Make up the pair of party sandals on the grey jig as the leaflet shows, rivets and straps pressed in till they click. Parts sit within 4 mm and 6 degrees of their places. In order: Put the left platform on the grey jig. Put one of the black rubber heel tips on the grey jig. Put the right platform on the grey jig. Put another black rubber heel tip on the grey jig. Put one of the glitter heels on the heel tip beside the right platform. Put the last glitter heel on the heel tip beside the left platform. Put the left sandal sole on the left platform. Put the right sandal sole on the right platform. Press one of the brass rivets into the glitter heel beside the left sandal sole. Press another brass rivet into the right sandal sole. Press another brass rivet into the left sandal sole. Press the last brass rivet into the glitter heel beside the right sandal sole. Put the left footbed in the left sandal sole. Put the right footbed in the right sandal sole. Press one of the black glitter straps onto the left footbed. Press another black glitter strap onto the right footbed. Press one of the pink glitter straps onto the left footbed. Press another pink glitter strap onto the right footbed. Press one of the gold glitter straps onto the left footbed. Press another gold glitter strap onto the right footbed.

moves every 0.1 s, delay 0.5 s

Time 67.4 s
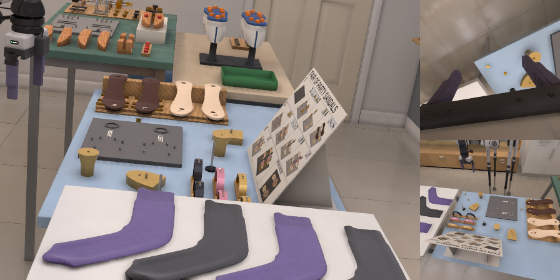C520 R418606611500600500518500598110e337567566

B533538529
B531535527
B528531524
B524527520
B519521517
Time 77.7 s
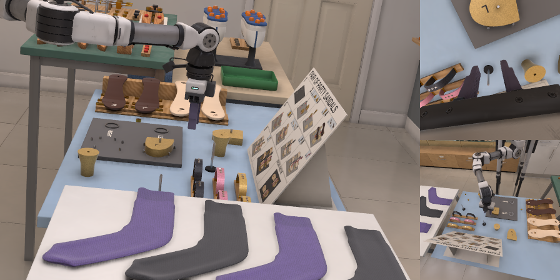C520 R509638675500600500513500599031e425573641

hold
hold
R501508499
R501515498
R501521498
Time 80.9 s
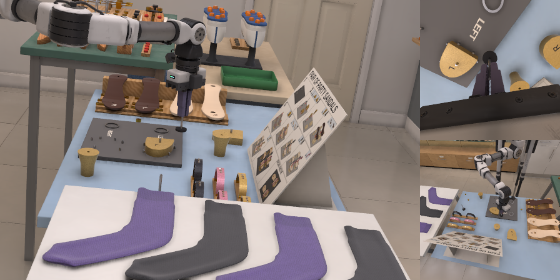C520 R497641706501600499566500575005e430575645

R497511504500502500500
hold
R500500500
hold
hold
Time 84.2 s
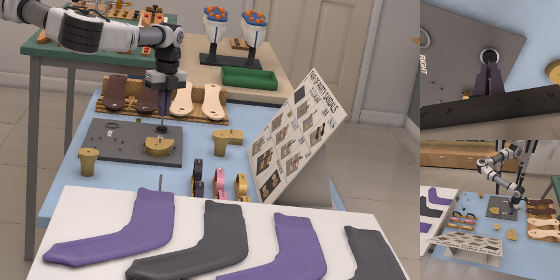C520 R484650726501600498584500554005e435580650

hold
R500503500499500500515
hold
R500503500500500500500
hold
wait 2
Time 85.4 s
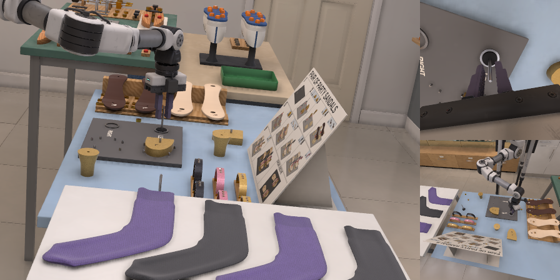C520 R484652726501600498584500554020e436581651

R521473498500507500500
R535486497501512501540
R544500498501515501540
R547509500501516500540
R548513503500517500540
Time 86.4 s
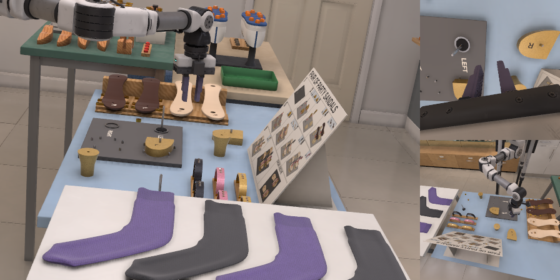C520 R505637724500600499595500531034e442573658

R519521508500507499500
R509515503
R503507501
hold
R500500500
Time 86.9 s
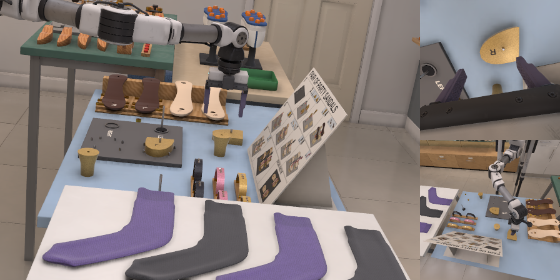C520 R529646730499600500600501502098e453578679

hold
R501506500
R502516500
R501523499
R500524499
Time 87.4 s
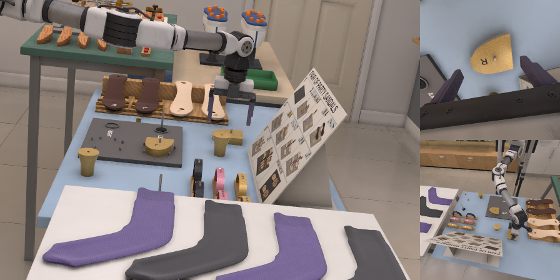C520 R533651731500600500600500498104e455582686

R500519500500500500474
R500512500
R500506500
hold
hold
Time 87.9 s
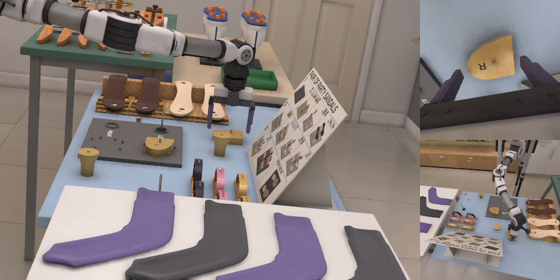C520 R533658731500600500600500498104e455585687

hold
hold
R500489501
R499478500
R495468497500497500500
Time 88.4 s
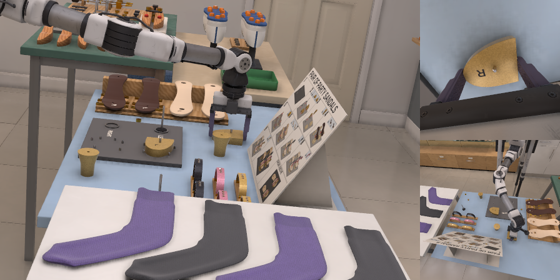C520 R533663731500600500600500498090e455588688

R488464492500493500500e495486477
R475472484500485500500e487490461
R462483476500478500500e481490450
R455491472500474501500e475493448
R453496471500473501500e472496450
R454498472500473501500
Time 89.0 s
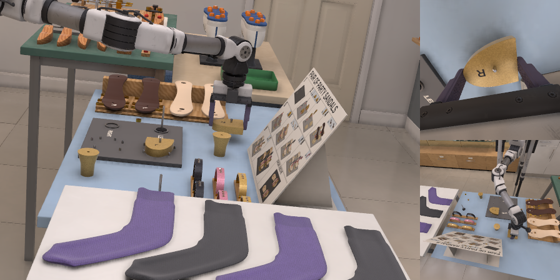C520 R532652730501600500600499501090e455583685

R454500472500473501500
R454498472500473501500
R453500471500473501500
R453500471499473501500
R454501472499473501500
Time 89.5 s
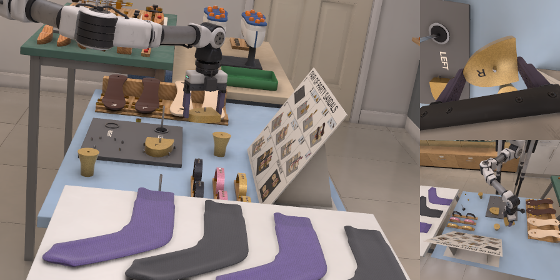C520 R510646717501600500590499543090e443578660

R454501472500472501500
R454501472500472500500
R454503471500473500500
R454506472500474501500
R458512474500475501500e453502483
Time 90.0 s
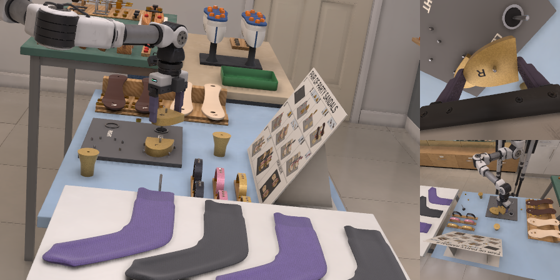C520 R484645702501600500558500582090e423576639

R464519478499479501500e460505487
R478523487499488501500
R493521495
R500513499500499500500
hold
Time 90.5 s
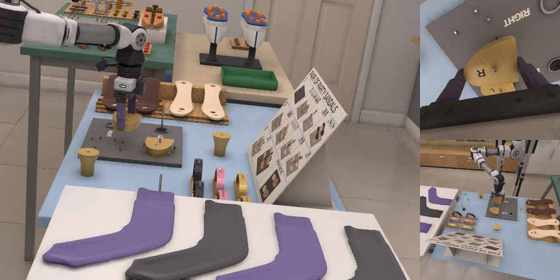C520 R459647688501600501511499599090e397573626

hold
hold
R500501501
R500503502500500501500
R500504502
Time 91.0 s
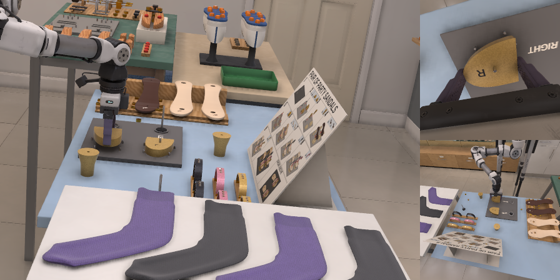C520 R451656683500600500495500600090e387577623

R500503501
R500503500
R500505499
R500506499
R500507500
hold
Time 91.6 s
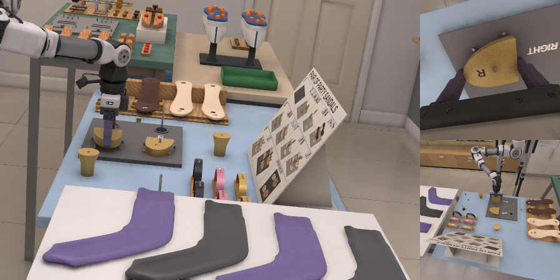C520 R451657684499600500495500600090e388578623

hold
hold
R500501500500500500514
R500501500500500500512
hold
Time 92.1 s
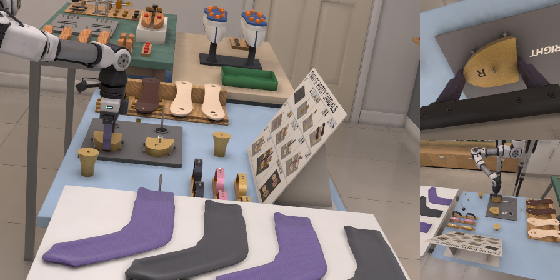C520 R451660684499600500495500600090e388579623

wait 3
R500494500
R499485500
R501475496500502500500e494489498
R505467491500505500500
R511468480500510500500
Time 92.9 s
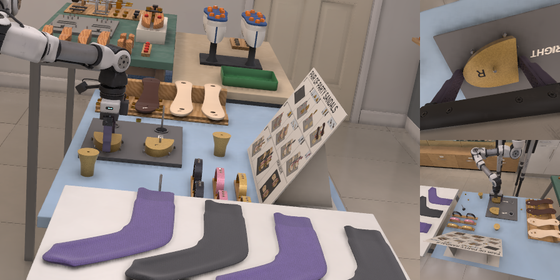C520 R451660684499600500495500600102e388579623

R519476467500516500500
R524484458500521500460
R525489455500523500460
R525492455500523500460
R526493454500523500500e502503500
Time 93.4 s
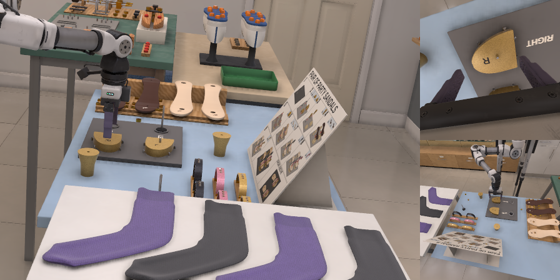C520 R452648681500600500500500600102e386574622

R526493454500523500460e506501501
R525494455500523499460e509498502
R526494455499523499461e510501502
R526494455499522500500e514502503
R525495455500522500500e518500505
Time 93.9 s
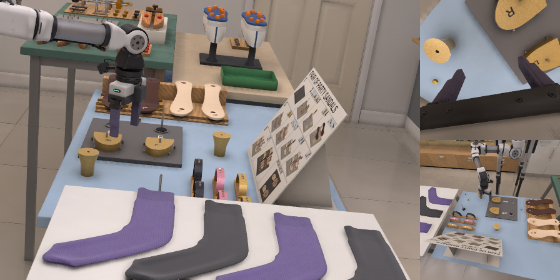C520 R465641658499600500539500592090e383569622

R526496455500523500500
R526498455499523499500
R525501456499522499500
R520507464500518500500
R514511477499512500500
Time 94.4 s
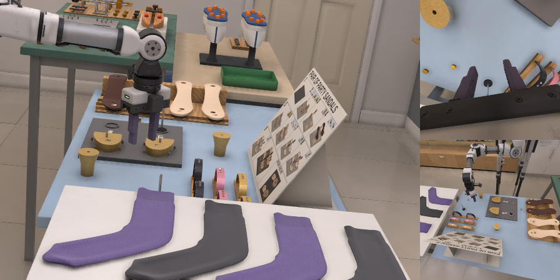C520 R479637632499600501574500567040e388570623

R508511488499506500500
hold
hold
hold
hold
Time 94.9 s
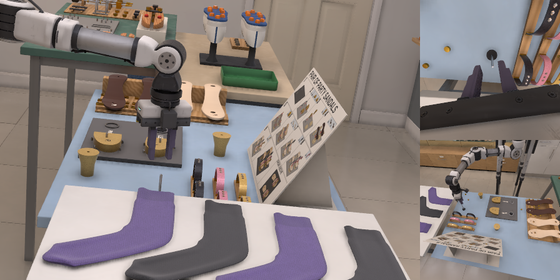C520 R491638610500600501594500534030e401572627

R500507498
R500515497
R500521498500501500500
R500523499
R500521500
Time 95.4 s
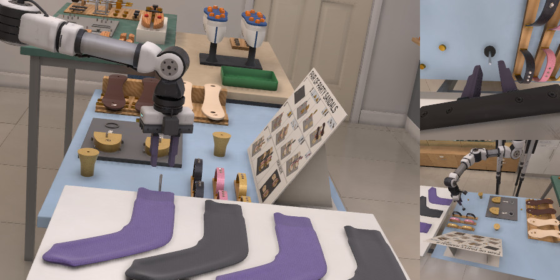C520 R492640608500600500595500531030e404574628

R500517500500500500470
R500511500
R500507501
hold
R500501500
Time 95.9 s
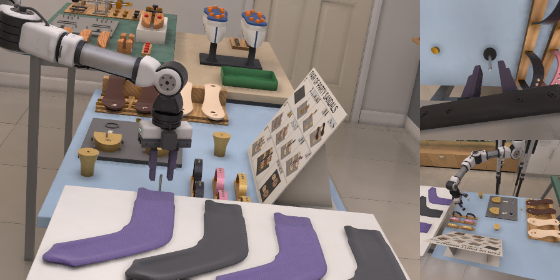C520 R492650607500600500595500530030e405578628

hold
hold
hold
hold
R500489500
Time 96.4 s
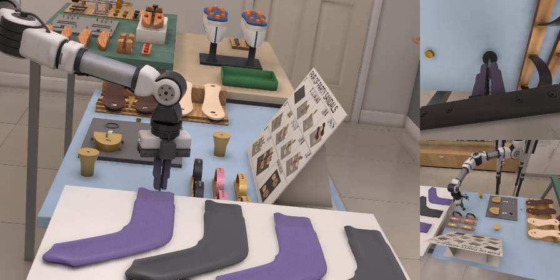C520 R492654607500600500595500530005e405581629

R499477502
R494471514
R489472528500502500500
R484479540500503500500
R481486548500503500500
R479492552500503500500
R479494553501503500500
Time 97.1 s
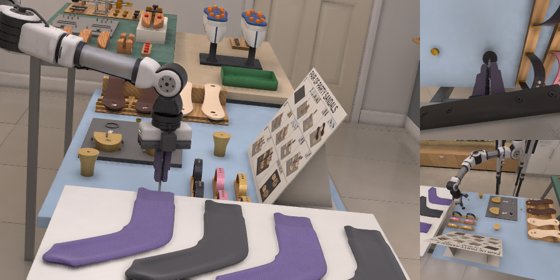C520 R491648608500600500595500530005e404578628

R479496553501504500500
R479496553501504501500
R479497553501503501500
R480497553501503500500
R480497553501504500500e503498501
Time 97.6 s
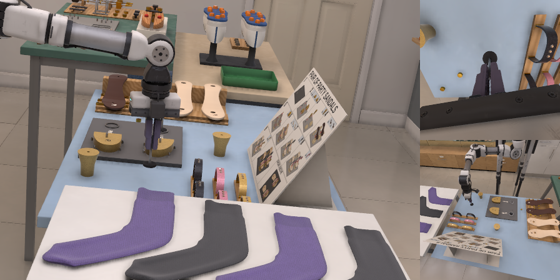C520 R482639632501600499597500525005e393570624

R479497553501504500500e506498502
R479498553500503500500e510497503
R479498553500503501500
R480498553501503501500
R480498552501503500500
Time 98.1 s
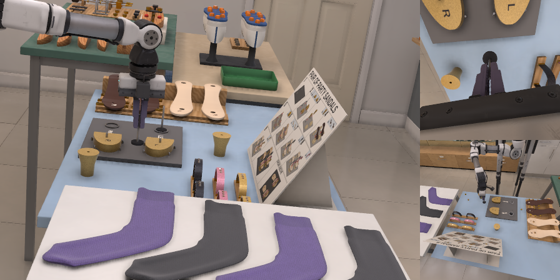C520 R472637661501600500598499519005e389566624

R479498552501503500500
R479500553501503500500
R479502553500504500500
R480505550500504500500
R483514542e534511519
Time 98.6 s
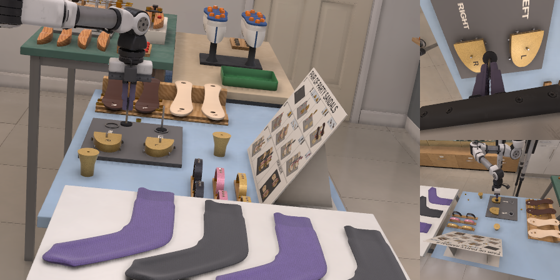C520 R461636690500600500599500512005e396564626

R488523532501502501500
R494526517
R498523505
R500513501
R500504500
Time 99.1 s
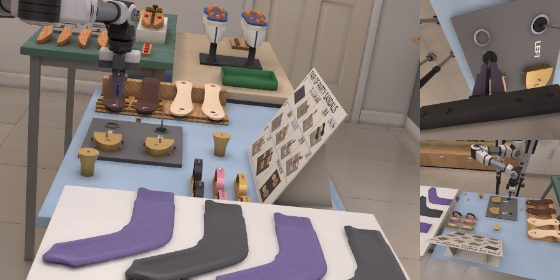C520 R450637718501600500600499506005e414563634

hold
hold
R500502500
R500504500500500499500
R500504500
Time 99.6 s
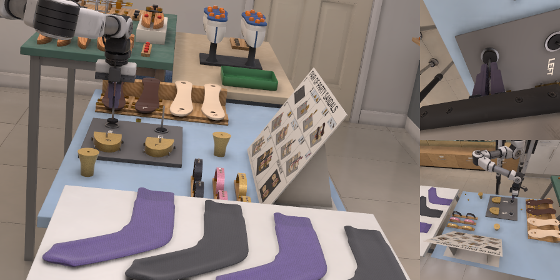C520 R448648724500600500600500504005e423570639

R500503500
R500504500
R500505500
R500504500
R501503500
hold
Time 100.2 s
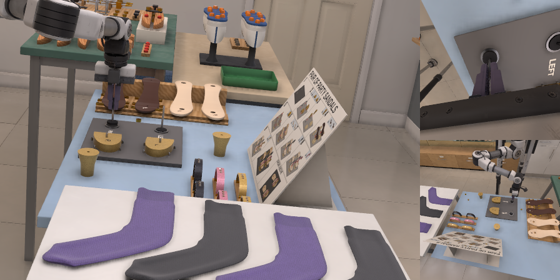C520 R447649724501600500600499504005e423571639

R500501500
hold
hold
R500495500
R500490500
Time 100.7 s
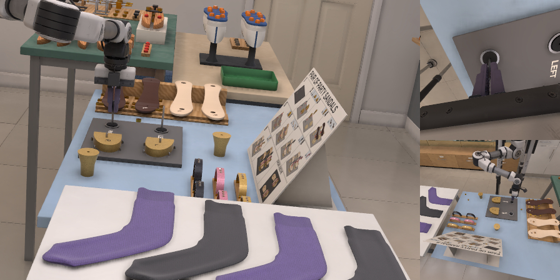C520 R447651724501600500600499505005e423572639

R500492500
hold
hold
R500503500499500500500
R500506500497500500500
R500506500
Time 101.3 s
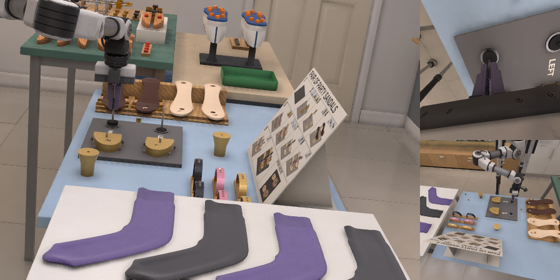C520 R448648724501600500600499504005e423571639

R500504500
R500504500
R500504500
R500504500
R500505500
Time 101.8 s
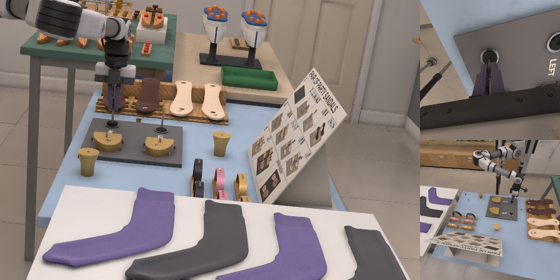C520 R448650724501600498600500505005e424570640

R500506500
hold
hold
R500500500
R500495500
R500494500
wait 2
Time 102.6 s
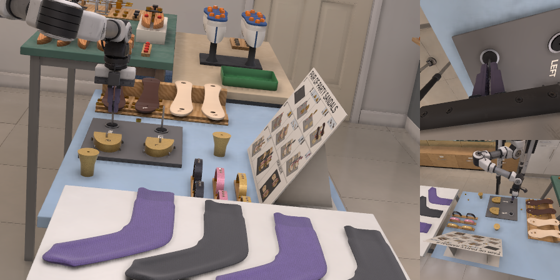C520 R447651724501600498600499505005e425571640

hold
R500501500500500501500
R500502500
R500503500
R500503500
R500504500
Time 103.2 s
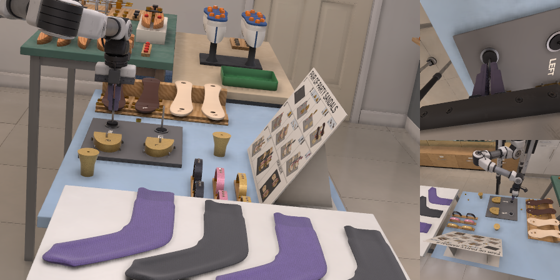C520 R448649724501600498600499505005e425570640

R500504500
R500504500
R500506500
hold
hold
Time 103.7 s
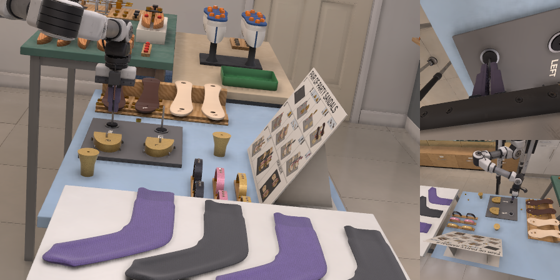C520 R448651724500600498600500505005e425571641

R500500500
R500495500
R500494500
hold
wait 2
R500501500
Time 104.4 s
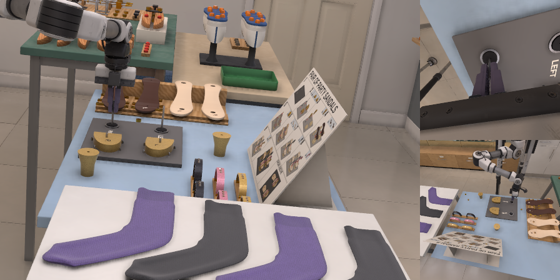C520 R447651724500600498600500504005e425571640

R500502500
R500503501
R500503501
R500504500
R500504500
R500504500
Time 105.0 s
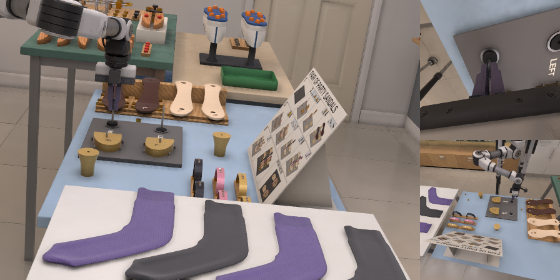C520 R448650724500600498600500505005e425570640

R500505500
R500506500
hold
hold
R500500500
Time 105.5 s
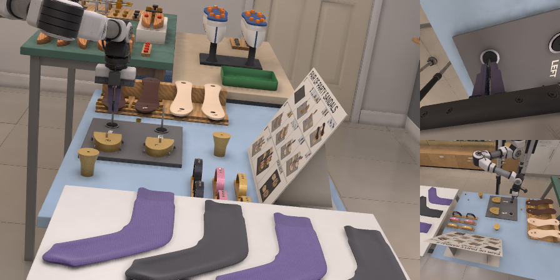C520 R447651724500600498600500505005e425571641

R500495500
R500494500
hold
hold
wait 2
R500501501
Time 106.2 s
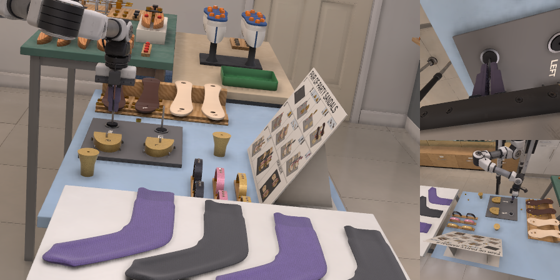C520 R448650724500600498600500505005e425570641

R500503501
R500504501
R500503500
R500503500
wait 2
R500501500500500500515
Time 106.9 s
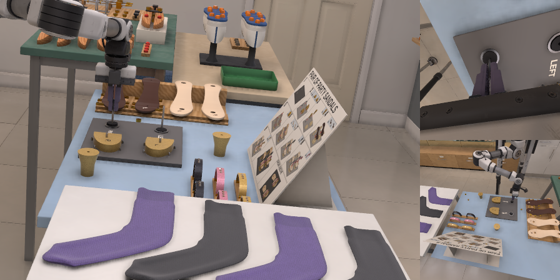C520 R447650725500600498600500505005e425570641

hold
hold
hold
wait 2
R501495500
R500485500
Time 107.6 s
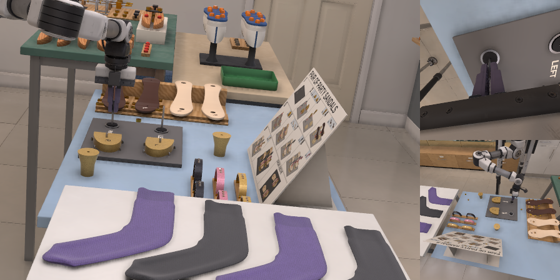C520 R447651725500600498600500505009e425570641

R499474498e494490496
R500465495e490484494
R500467483e478482485
R500479464
R500490451500500500540
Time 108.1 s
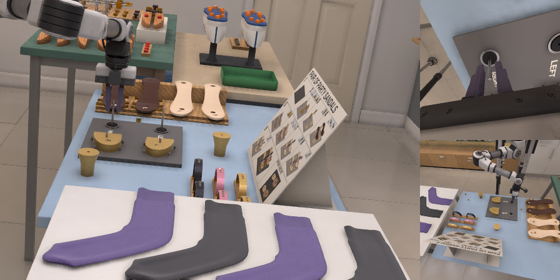C520 R448650725500600498600500505020e425570641

R499497447500500500540
R499501447500500500540
R499502447500500500540
R499503447500500500540
R499504447500500501540
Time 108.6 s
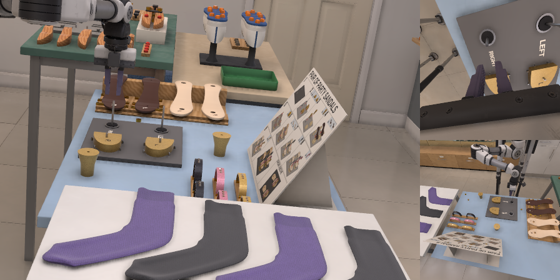C520 R447635714500600498600500505020e415563634

R500504446500500501530
R500503447500500500500
R499504447e466506498
R499505447500500500500e470507499
R499508448e475506500
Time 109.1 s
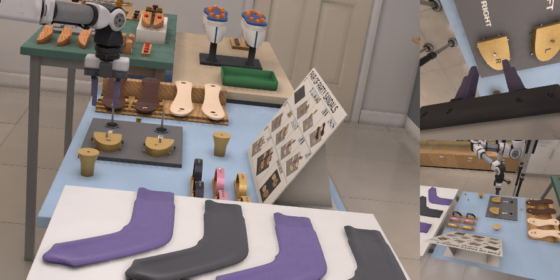C520 R446636685500600499600500505051e385562623

R499511450e479507500
R499513459
R500515474
R501512487
R501506496
